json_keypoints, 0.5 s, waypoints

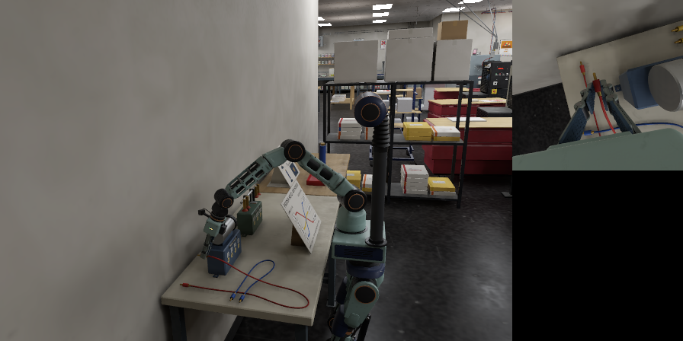R 639 280 1008, 37 1 -93, 1 -100 0, 15. Base. Camera -41 1718 1819, 28 -92 -27, -96 -28 -4
{"arm": {"points": [594.4, 279.8, 1119.2, 639.1, 297.8, 1007.9, 639.3, 263.1, 1007.8]}, "base": [0.0, 0.0, 0.000]}

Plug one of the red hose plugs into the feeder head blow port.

{"arm": {"points": [492.5, 236.6, 1157.7, 535.6, 246.0, 1045.6, 535.6, 226.0, 1045.7]}, "base": [0.0, -0.1, 0.000]}
